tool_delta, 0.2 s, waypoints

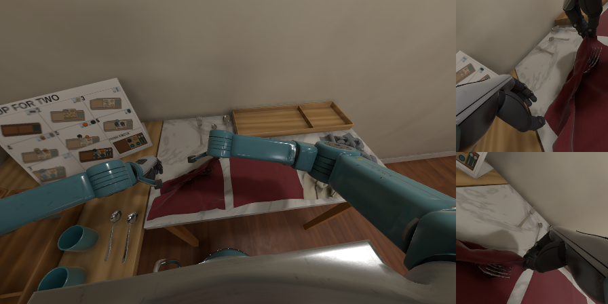R -47 499 360, 1 100 0, -13 1 99, 0, tips 15 40 125, 22 51 126, 5 48 125. L -254 494 263, 0 100 0, 13 0 -99, 35, tips 15 -22 124, 21 -72 125, 4 -72 126. Base. Camera 1401, 0 79 61, 100 0 0

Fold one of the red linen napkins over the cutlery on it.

R501500498t503529487i497479490m500492496 L500500500500500500499t500500500i500500500m500500500 B500500500
